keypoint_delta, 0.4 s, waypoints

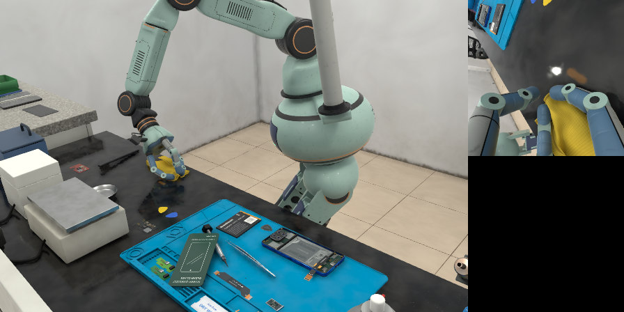R -201 541 1095, 49 64 -60, -41 77 49, 17, tips 0 -18 146, 15 5 145, -15 5 145. Camera 557, -3 42 91, 100 7 0

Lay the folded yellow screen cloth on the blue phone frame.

R498503501496508506505492496t500506498i495501499m505500498
